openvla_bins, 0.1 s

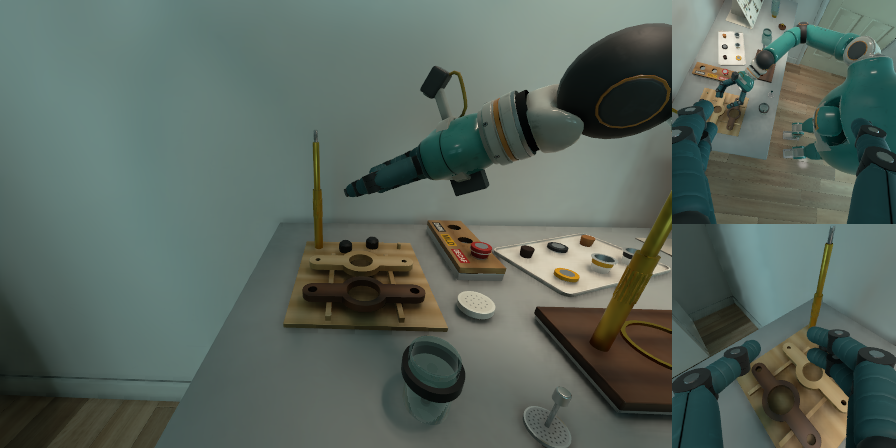R 45 -54 362, -68 19 71, 64 -33 70, 44, tips 0 -31 146, 12 30 147, -12 30 147. L -125 -367 16, 69 68 24, 9 25 -96, 126, tips 0 75 145, 12 -74 147, -12 -74 147. Base. Head -9 24. Camera 1053, 0 -91 -41

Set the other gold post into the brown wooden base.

120 132 140 132 138 138 89 128 128 128 128 128 128 128 128 128 128 128 128 128 128 128 255 128 128 128 128 128 128 128 128 128 128 128 128 128 128
